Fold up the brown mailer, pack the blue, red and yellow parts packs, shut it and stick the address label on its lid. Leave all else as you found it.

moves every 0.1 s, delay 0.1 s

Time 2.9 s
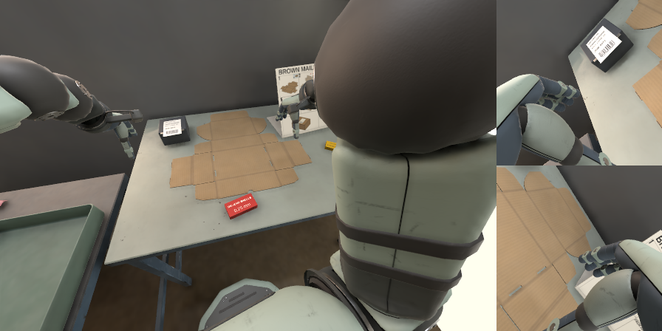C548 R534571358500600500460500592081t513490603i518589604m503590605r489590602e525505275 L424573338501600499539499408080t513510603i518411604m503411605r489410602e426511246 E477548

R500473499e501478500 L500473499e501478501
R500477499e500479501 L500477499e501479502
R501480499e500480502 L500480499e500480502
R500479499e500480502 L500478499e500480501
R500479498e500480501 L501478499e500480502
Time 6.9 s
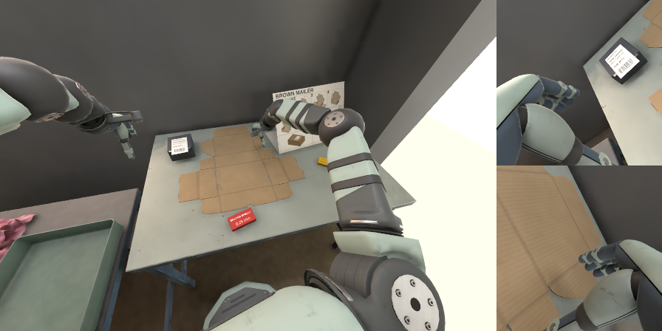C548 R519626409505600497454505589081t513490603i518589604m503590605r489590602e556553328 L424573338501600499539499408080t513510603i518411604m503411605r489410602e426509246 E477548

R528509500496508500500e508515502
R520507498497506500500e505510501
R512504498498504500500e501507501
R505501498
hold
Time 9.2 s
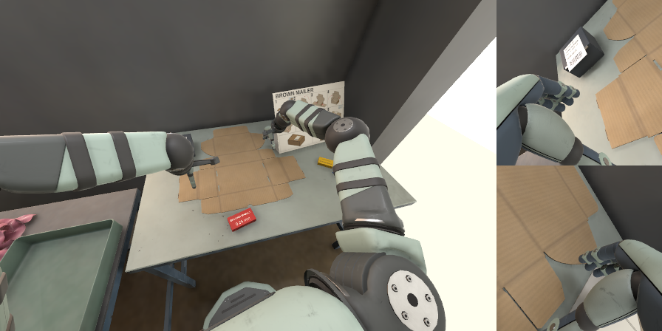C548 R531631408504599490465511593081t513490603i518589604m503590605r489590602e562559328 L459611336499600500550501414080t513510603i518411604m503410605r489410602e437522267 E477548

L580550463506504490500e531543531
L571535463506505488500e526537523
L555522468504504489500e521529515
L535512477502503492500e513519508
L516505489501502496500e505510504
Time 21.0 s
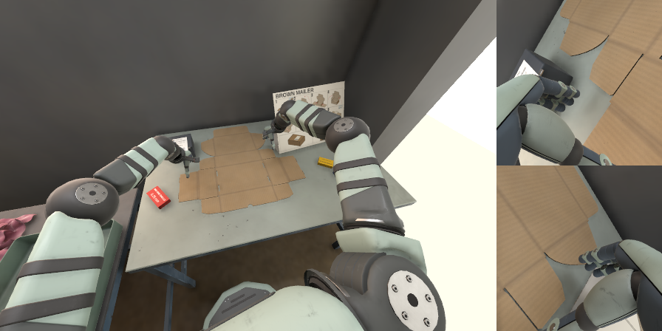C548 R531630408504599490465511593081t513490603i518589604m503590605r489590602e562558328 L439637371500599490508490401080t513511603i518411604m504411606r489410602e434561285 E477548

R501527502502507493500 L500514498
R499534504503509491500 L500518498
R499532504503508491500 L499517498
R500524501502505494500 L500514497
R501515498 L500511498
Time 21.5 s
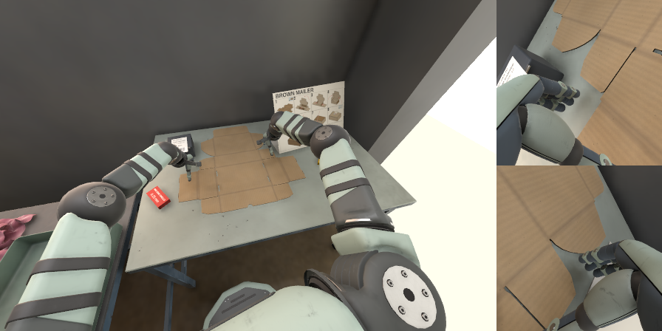C548 R531643410514599492476511597081t513490603i518589604m503590605r489590602e554566330 L440644371500599489508489401080t513511603i518411604m504411606r489410602e435565286 E477548

R501510497 L500510498
R500509498 L500510497
R499506498 L499507497
L499503498
hold
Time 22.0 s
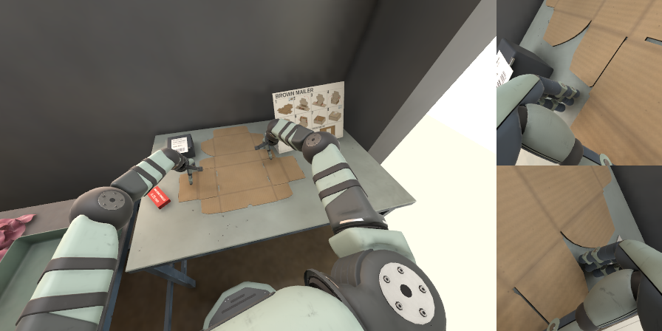C548 R531649411516599494479510597081t513490603i518589604m503589605r489590602e551570330 L440649371500599490508490401080t513511603i518411604m504411606r489410602e435570287 E477548

hold
Rm501502500 L500502499
L500504499
L500504498
hold
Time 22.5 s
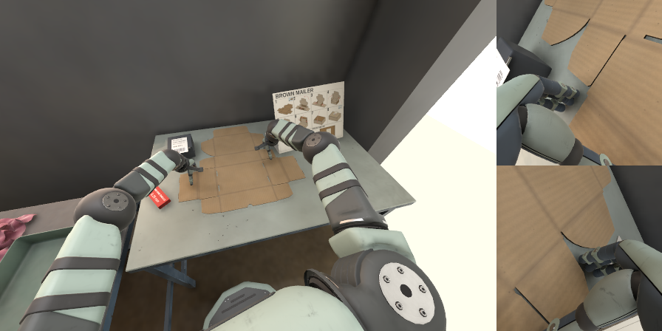C548 R531649411516599494479509597081t513490603i518589604m503589605r489590602e551570331 L440650371500599490508490401080t513511603i518411604m504411605r489410602e436571287 E477548

Rm502503501 Lm500499500
L499502498
L499502497
R501503493 L500502494
R502502489 L502501490
R503502486 L503501487
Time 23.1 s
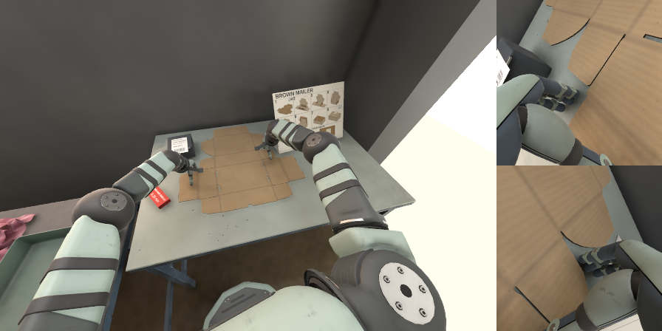C548 R532649411516599494479509597081t513490603i518589604m503590606r489590602e552570331 L440651371500600491508491401080t513511603i518411604m504409605r489410602e435570287 E477548

R504501484 L503501485
R505501478m501495501 L504501479
R507501472m500494501 L505501473m500504501
R507501469m500493501e526494495 L506501470e480490491
R507500469m500493501 L506501469m500505501
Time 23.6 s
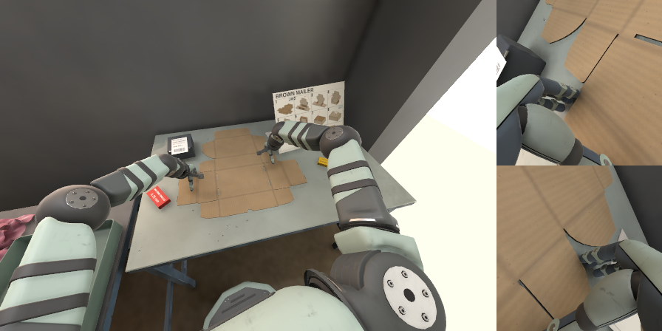C548 R534649402516599494479509597081t513490603i518590604m504594605r489590602e563564329 L442651362500600491508491401080t513511603i518411604m503408605r489410602e427563283 E477548

R507500470i500499501m500494501 L506500470
R507500471m500495501 L506501470
R507500470 L506501470
R507500470 L506501470
R507500471 L506501470
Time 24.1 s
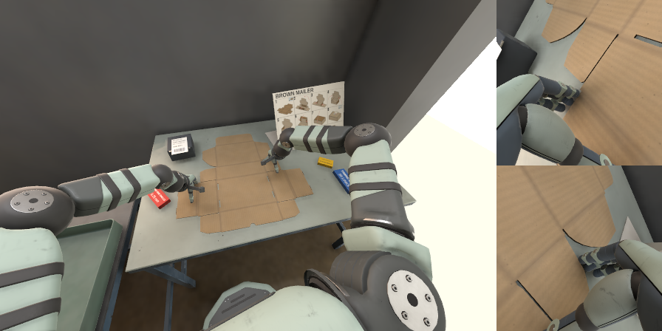C548 R537649388516599494479510597081t513490603i518588605m504588605r489590602e575561325 L445650348501600491508491401080t513511603i518411604m503411605r489410602e418557279 E477548

R507500471m500499500 L506501470
R506500471500499500500 L506501470
R506500471i500502499m499500500 L505501470e490498493
R506500471 L506501470
R506500471m500501500 L506502471
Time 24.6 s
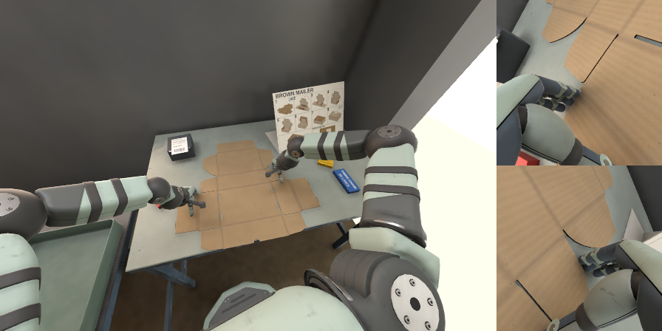C548 R540649373515599494478509597081t513489603i518588605m504587605r489590602e585559321 L448650333501600491508491401080t513511603i518411604m503411605r489410602e413554275 E477548

R506499471i501503499m500501500e514502492 L505502471
R507499472e514504492 L505502470
R506499472 L506502469m500502501
R506499472i500502499m500501500 L506502469
R506499472 L506502470
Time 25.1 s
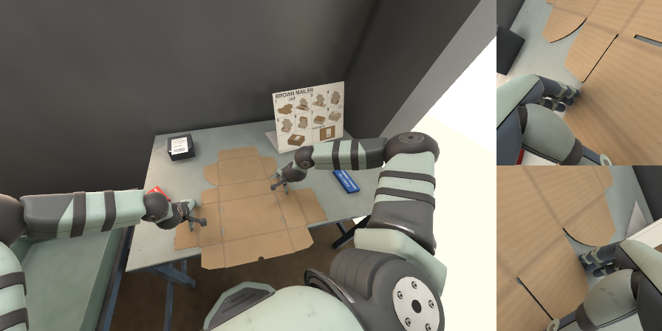C548 R543649359516599494478510597081t513489603i518590604m503589605r489590602e593560316 L452650319501600491508491401080t513511603i518410604m503410605r489410602e410552272 E477548

R506499472 L505502470
R506499473 L506502470
R505500475i500502499 L505502471i500502501e501501501
R503500483 L503502481m500504501e500504501
L501502491
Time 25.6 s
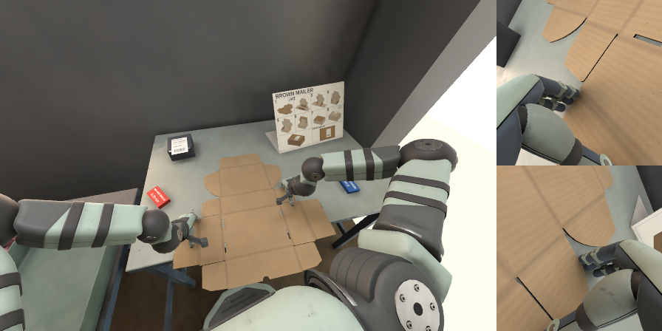C548 R546649345516599494478510597081t513489603i518589604m503590605r489590602e599561312 L455650305501600491508491401080t513511603i518410604m503409605r489410602e410550272 E477548

hold
hold
R500499499 Lm501504500
hold
Ri500504498 L500502496m501504500
R500497500 L501502493m500504501
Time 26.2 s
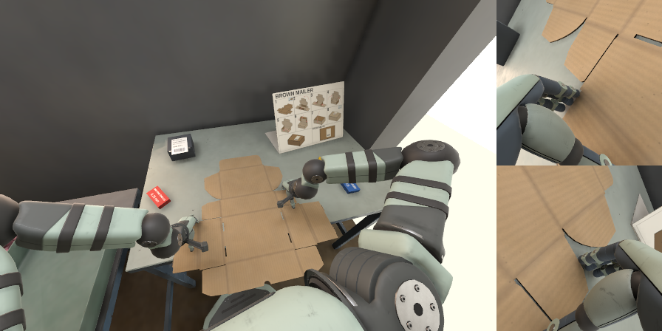C548 R547649343516599493478510597081t513489603i518588605m503590605r489590602e599561312 L455650303501600491509491401080t513511603i518411604m503411605r489410602e410551272 E477548

R499496501 L501502491
R499496502i500502499 L501502490m500503501
R499496501i500501500 L500502492
L500502495
Lm500503501
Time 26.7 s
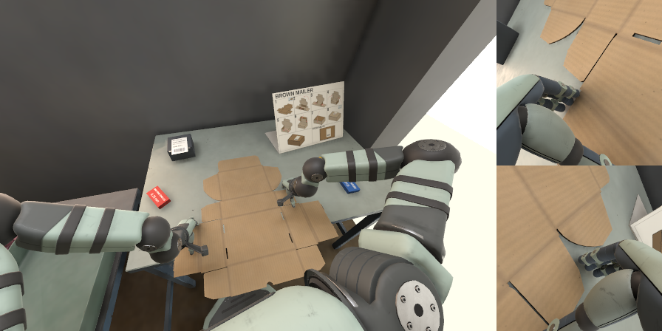C548 R547648344516599493478510597081t513489603i518587605m503590605r489590602e599561311 L456650301501600491508491401080t513511603i518411604m504411605r489410602e411550272 E477548

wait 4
R499500500
hold
hold
hold
R500497499 L500500497
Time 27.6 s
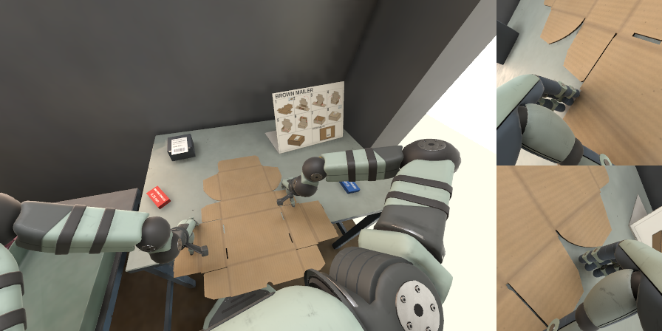C548 R547648344516599493478510597081t513489603i518589604m503590605r489590602e599561312 L456650301501600491508491401080t513511603i518411604m504411605r489410602e411550272 E477548

R500490499e500493500 L500494497e499494500
R500481499e500485500 L500484497m500502501e499485500
R499475498e499478501 L500476498i500499500m500499500e499477499
R500475498e499478501 L500475498m500498499e500476499
R500478499e499479501 L500478499m500498499e500478499
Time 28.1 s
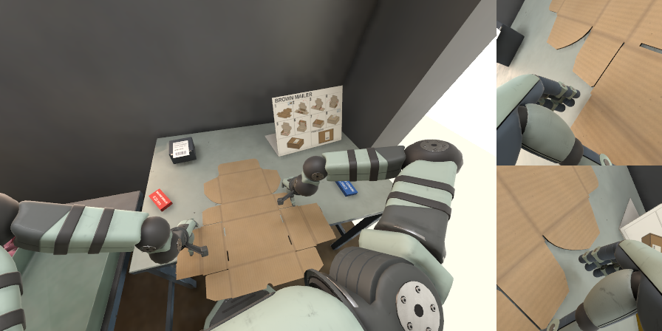C548 R547647344516599493478510597081t513489603i518589604m503590605r489590602e600562311 L456649300501599490508490401080t513511603i518412605m504412606r489410602e411551272 E477548

R500481499e499481501 L499481499e499482500
R499486499e497483503 L499486499m500499500e499487502
hold
hold
hold
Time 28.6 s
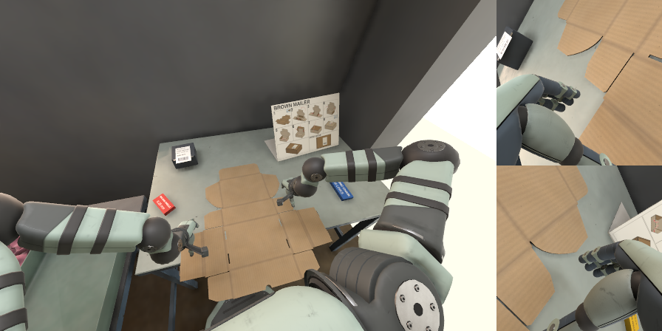C548 R547649344516598493478510597081t513489603i518589604m503590605r489590602e599561312 L456651300501599489508489401080t513511603i518412605m504410605r489410602e411551273 E477548

hold
L500499499
B498499498
R500499499 B489494492
B476487483
B463481473
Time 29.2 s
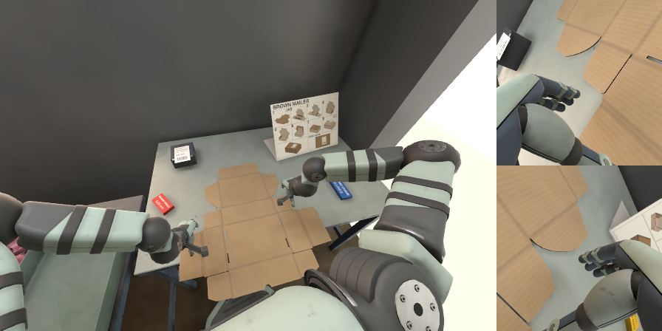C548 R547648344516598493478511597081t513489603i518589604m503590605r489590602e601561310 L456651299501599489508489401080t513511603i518412605m504410605r489410602e412551271 E477548

B454477466
B449475463
B450475464
B456478468
B466483475
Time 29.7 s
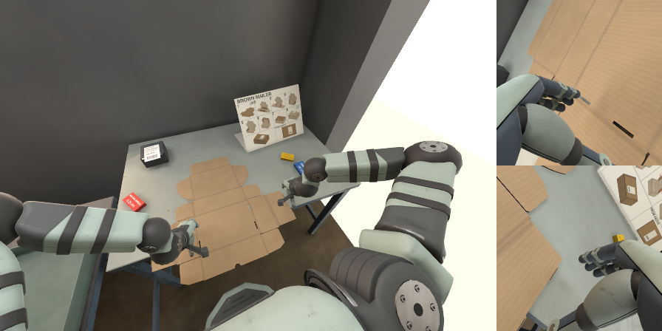C548 R546648344515599493478510597081t513489603i518589604m503590605r489590602e599561311 L455651300500599490508490401080t513511603i518412605m504410605r489410602e410551273 E477548

B479489485
hold
hold
hold
hold
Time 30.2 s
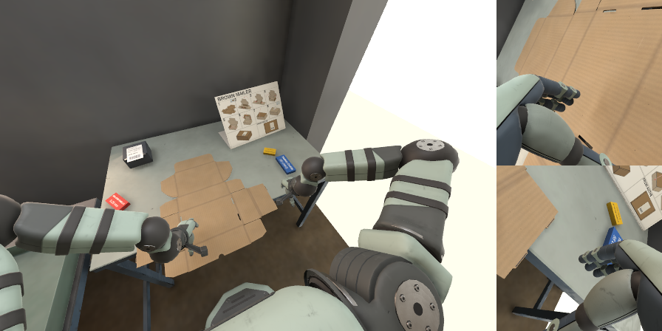C548 R546648345516599493478510597081t513489603i518589604m503590605r489590602e598561312 L455651300501599489508489401080t513511603i518412605m504410605r489410602e410551273 E477548

hold
hold
hold
hold
hold
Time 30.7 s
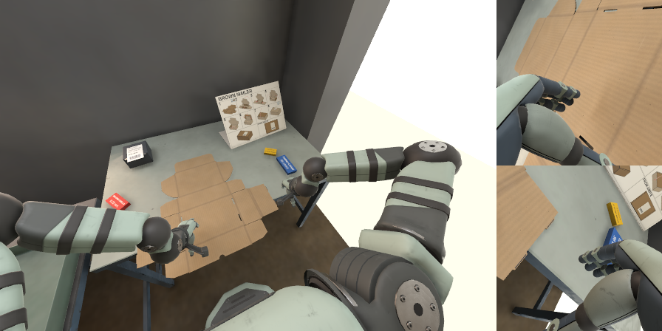C548 R547648345515599493478510597081t513489603i518589604m503590605r489590602e599561311 L456651300501599490508489401080t513511603i518412605m504410605r489410602e410551273 E477548

hold
E501500
E514502
E540506
E569511
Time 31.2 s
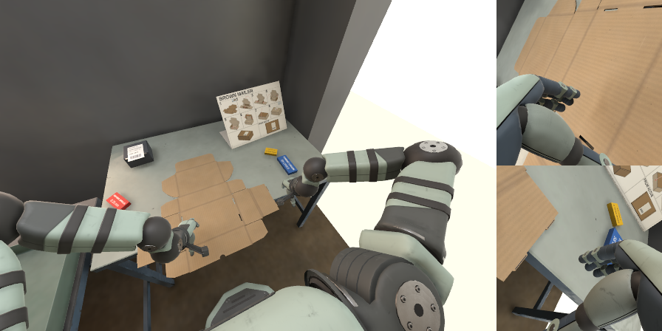C548 R548648344516599493479510597081t513489603i518589604m503590605r489590602e601561310 L456651300501599489507489401080t513511603i518412605m504410605r489410602e411551274 E478548

E584513
E577512
E551508
hold
hold
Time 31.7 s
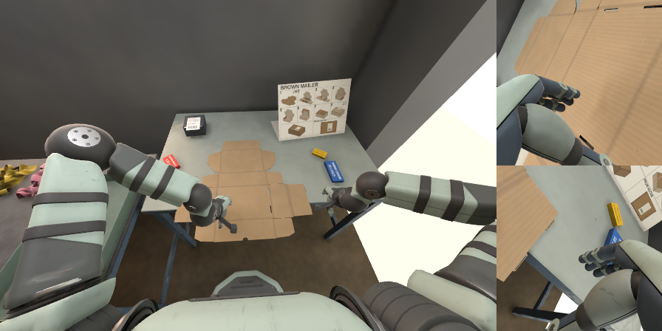C551 R585647322512599488514510598081t513489603i518589604m503590605r489590602e622560272 L484650314497599490472489405080t513511603i518412605m504410605r489410602e432550304 E498552

hold
hold
hold
hold
R483501505501494501500 L495500496506504496500t500498501i500502501m500502500r500502500
R469503511501487502500 L490500492511508492500t500495501i500506501m500506500r500506500
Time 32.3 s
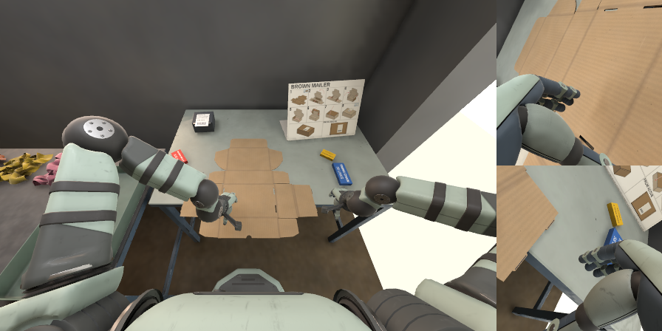C552 R587647320512599488517510598081t513489603i518589604m503590605r489590602e623560268 L486650314497600491468490406080t513511603i518412605m504410605r489410602e434550307 E500552

R465503512501486502500 L487501492511508492500t500491501i500509501m500509500r500509500
R469502510501488502500 L489501492510507493500t500489501m500510500r500510500
R474502509501490502500 L492501492509506493500m500505500r500504500e443535473
R477502508501491502500 L494500492508506493500t500495499i500503499m500504500r500504500
R478503507501491502500 L494499494508505494500t500499500i500503500
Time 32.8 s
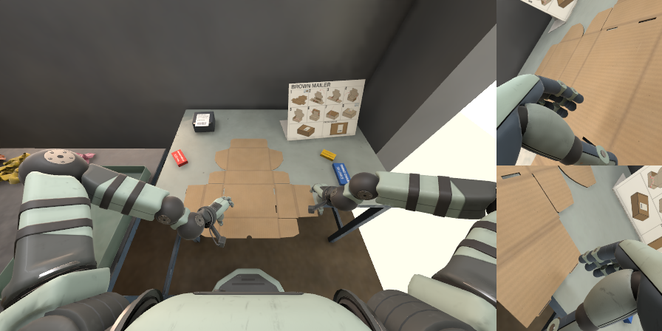C552 R572649326511599492494509599081t513489603i518589604m503590605r489590602e618559278 L482650311511599509457513411064t513498605i518421606m504421605r489421602e410563298 E500552

R478502507501491502500 L493500495509505495500t499503499i500499500m500501500r500500499
R475502509501489503500 L492501494510506494500t499500500i500501500r500501500
R469503511501487503500 L490501492512508492500t500488500i500507500m500503500
R464504513501485503500e485506518 L490501490514509490500t500501500i500500499m500501500
R462505514501485503500 L490502489515509490500t500499500i500501500m500502500
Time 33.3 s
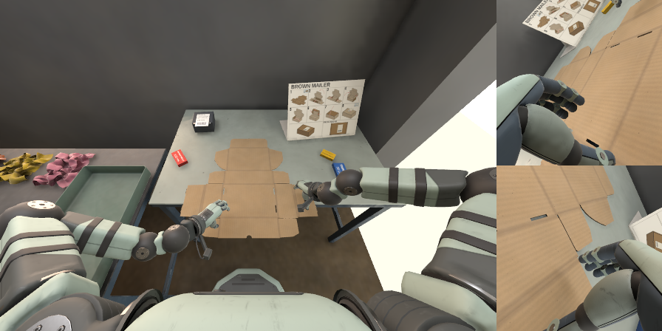C552 R557651332508600495474507596081t513489603i518589604m503590605r489590602e612560285 L478650308524594523450533420056t513494605i518427605m504424605r489423602e391582280 E500552

R463505514501485503500 L493503485515509490500t500505499i500497500m500499500
R463504514502484503500 L498504480515509490500
R463504513502484504500 L501505476515508490500
R463504513501485504500 L504506472514509490500
R462505514501485503500 L507510471513509491500
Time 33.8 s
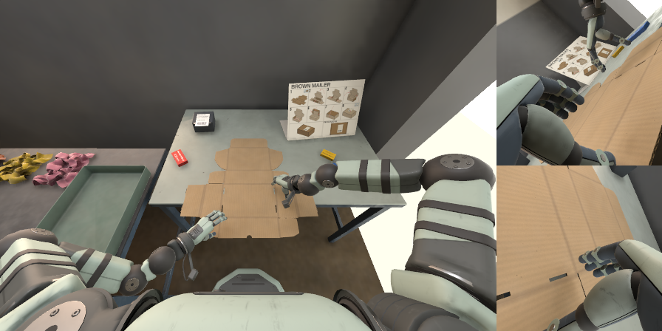C552 R537653340503600499447502585081t513489603i518589604m503590605r489590602e602563295 L477652300545579542448561440061t512498604i518424605m504423605r489423602e387592269 E500552

R460506514501485503500e475513517 L512516471513508491500
R460510511501487503500e474516516 L518525476511506493500
R461517507501492502500 L524535487507504495500e529543500
R470517503501496501500 L524532499e525533500
R486513500 L516517509
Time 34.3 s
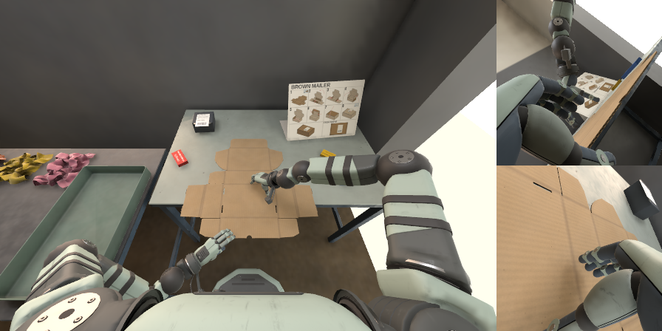C552 R516660347499600501430499571081t513489603i518589604m503590605r489590602e588569305 L486665289559564549451577459062t512498604i518424605m504423605r489423602e397611268 E500552

R497509499 L510503515
R501509498 L509499517
R501508499 L508499517
R502509499 L508499517
R502510499 L506500514
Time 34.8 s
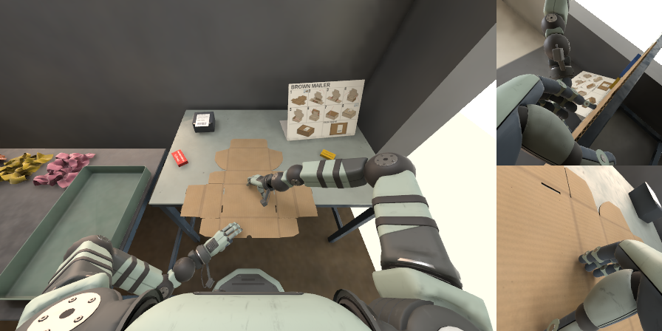C552 R514664347498600502430497571081t513489603i518589604m503589605r489590602e584574307 L491667298559564549451577459062t512498604i518424605m504423605r489423602e402615272 E500552

hold
L501500502
Rt500502501m500503501
hold
Rt500503501m500504501
hold
Rt500503501m500505501 L500500502
Rt500504501
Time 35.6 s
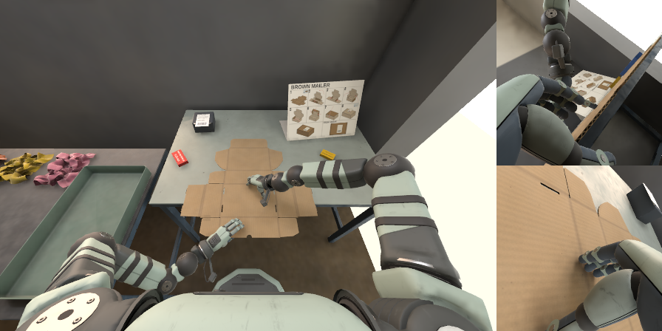C552 R514664348498600503430496571081t513488603i518589604m503588605r489590602e584574307 L492667301559564549451577459062t512498604i518424605m504423605r489423602e403615274 E500552

hold
Rm500506500
L500500500
L500498500500501501500
Rt500504502m500506500 L502489500497504504500
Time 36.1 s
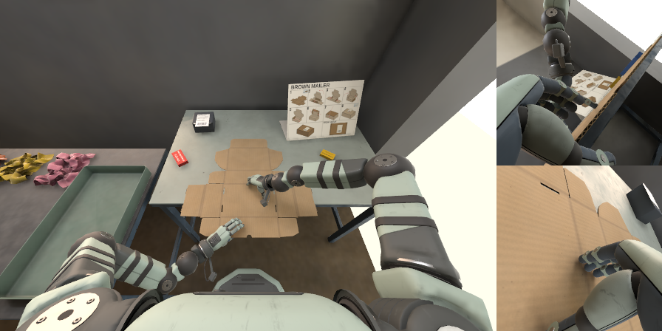C552 R514664348498600503430496571081t513488603i518589604m504588605r489590602e584574307 L492667301559564549451577459062t512498604i518424605m504423605r489423602e403614275 E500552

L504479501495508507500
Rm500507500 L504474504493510508500
Rt500505501 L504472508493510509500
L504473512494510510500t499497501
R503509496m500499500 L505474516495510510500e491457513
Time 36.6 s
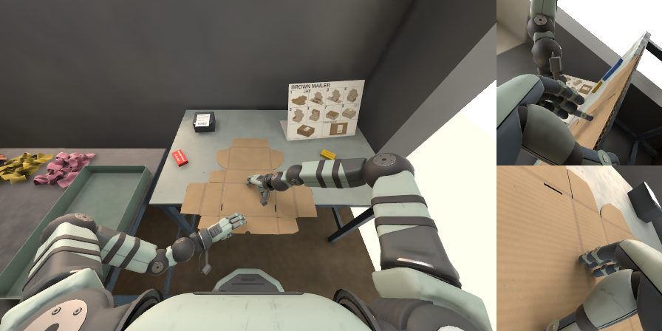C552 R514664348498600502430497571081t513489603i518589604m502595605r489590602e584574307 L494656302556576533435565460064t515501604i518424605m504423605r489423602e398599281 E500552

Rm501497501 L505477520496509509500t497495501
Rm501496501 L504480523496508508500t496493501
Rm502494501 L504484526496505508500t495492501
Rt500505501m502493501 L503489528496502508500t495492500
Rm502492502 L503494529497501506500t496492500
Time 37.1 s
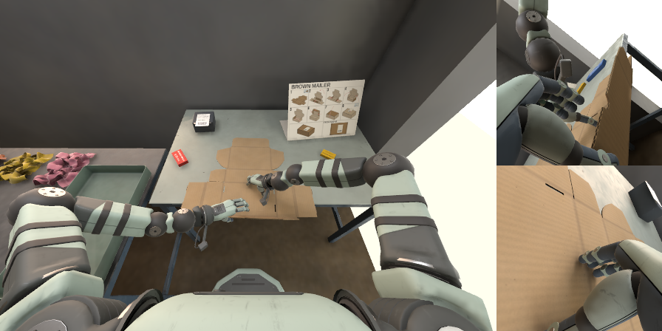C552 R514664348499600502430498571081t513489603i518589604m502596604r489590602e583574307 L495647312547586521421551465063t514500605i518424605m504423605r489423602e396580287 E500552

Rt500507502m502491502 L503498529499500504500
Rt500508502m502490502 L502502529499500503500t496494500
Rt500508502m501489502 L502506527499500503500
Rt500509502m501488502 L502513522t495495500
Rt500508502m501488502 L502517517t494495500
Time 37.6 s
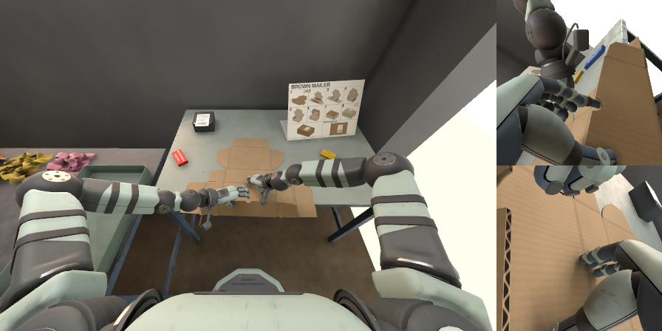C552 R514664348499600502430498571081t513489603i518589604m504594604r489590602e583574307 L496648325541590517418544464061t514497605i518424605m504423605r489423602e402573294 E500552

Rt500507501m501488502 L501513509t495496500
Rt500506501m501488502
Rm501488503 Lt497498500
Rt500504500m500488502
Rm500488502 Lt497499500
Rm500488502
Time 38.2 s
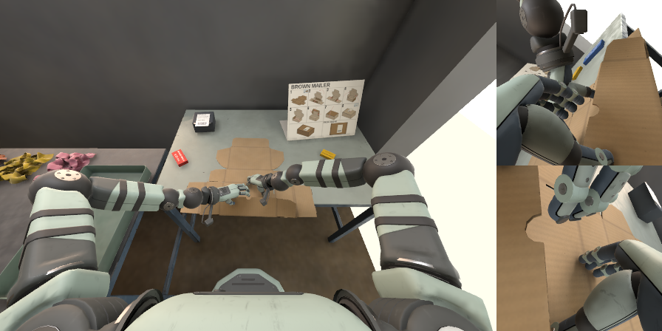C552 R514664348498600502430497571081t513490603i518589604m504591605r489590602e583574307 L496651328540590517418544464059t512495605i518424605m504423605r489423602e404575296 E500552

Lt498500500
hold
Lt498501500
Rm500488503
Lt498501500
L500505502t498502500
Rm500488502
Rt500504501
hold
Lt498503500
hold
Lt498503499
Rm499488501
Lt498504499
hold
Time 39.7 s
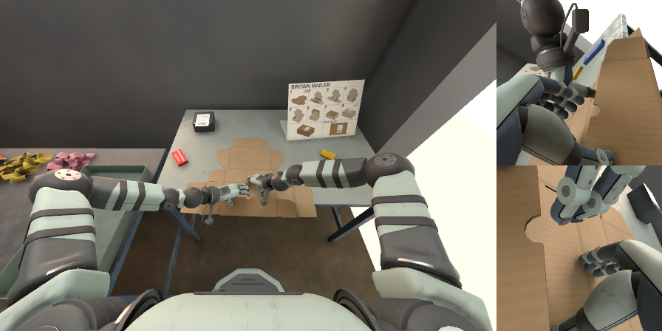C552 R514664348498600503430496571081t512490602i518589604m503589605r489590602e584574307 L496651329540590518418544464060t513497604i518424605m504423605r489423602e405575296 E500552

hold
hold
Rm500489502
Lt498504500
Rt501504501m500490502
Lt498505500
hold
Lt497505500
hold
Lt497504499
hold
hold
Rm500491502 Lt496504499
Rm500491501
hold
hold
hold
Rt501504501
hold
hold
hold
Rm500492502 Lt495504499
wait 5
Rt502503501
Rm500492502
Lt495503500
hold
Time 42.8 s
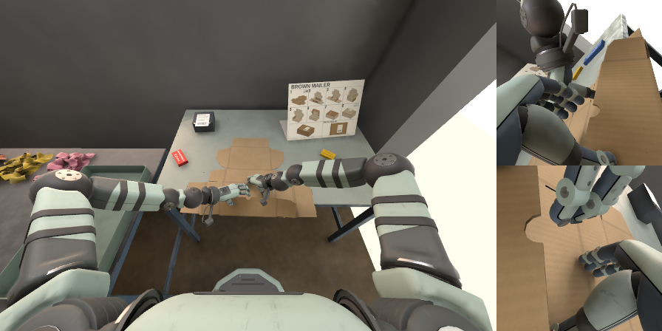C552 R514664348498600503430496571081t513490603i518589604m504589606r489590602e583574307 L496651328540590517418544464062t513498604i518424605m504423605r489423602e405575296 E500552

hold
Rm500493501
Rt501504501
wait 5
Rm499493502
hold
Lt496504499
Rm499494501
hold
hold
hold
R504510497
hold
hold
Rm500494502
Rt502503500 Lt496503499
hold
hold
hold
Lt496503499
hold
hold
hold
